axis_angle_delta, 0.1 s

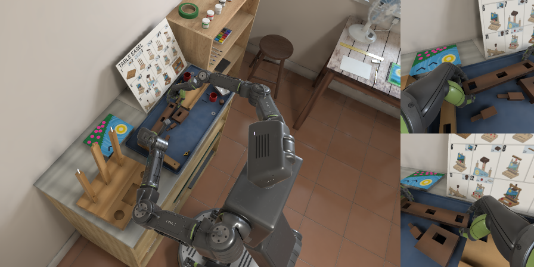R 582 -357 24, -3 61 -79, 100 5 0, 22, tips 15 21 124, 15 72 125, 7 43 73, -10 40 65, -21 39 58. L 564 -136 25, 3 -50 -86, -100 -6 0, 21, tips 15 -22 124, 15 -73 125, 6 -43 73, -10 -40 65, -21 -39 58. Base. Camera 84 483 1276, 19 -51 -84, -87 -49 10

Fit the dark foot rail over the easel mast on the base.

right position: 0.0 -0.1 0.3; gripper: 0.6; thumb: 0.1 1.3 -0.3; index: 0.2 -1.3 -0.3; middle: 0.0 0.0 -0.3; ring: 0.0 0.0 -0.3; little: 0.1 0.1 -0.3
left position: 0.0 0.0 0.3; gripper: 0.6; thumb: 0.1 -1.3 -0.3; index: 0.1 1.2 -0.3; middle: 0.0 0.0 -0.3; ring: 0.0 0.0 -0.3; little: 0.1 -0.1 -0.3
base: 0.0 0.0 0.0
